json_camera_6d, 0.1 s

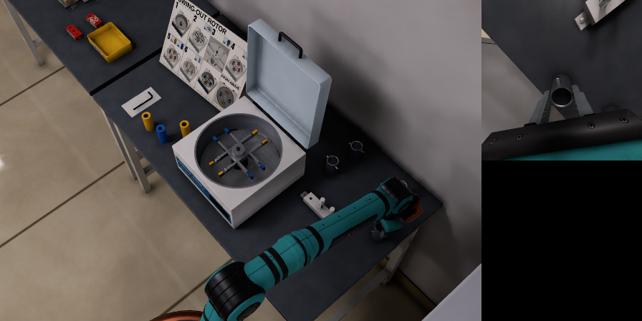R 446 213 1760, 5 51 86, -28 -82 50, 39. Base. Camera 1709, -5 -51 -86
{"arm": {"position": [0.446, 0.213, 1.760], "rotation": [-0.957, 0.270, -0.103, -0.284, -0.815, 0.505], "gripper": 0.039}, "base": [0.000, 0.000, 0.000]}

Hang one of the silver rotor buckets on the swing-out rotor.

{"arm": {"position": [0.439, 0.188, 1.723], "rotation": [-0.955, 0.277, -0.108, -0.293, -0.813, 0.504], "gripper": 0.029}, "base": [0.000, 0.000, 0.000]}
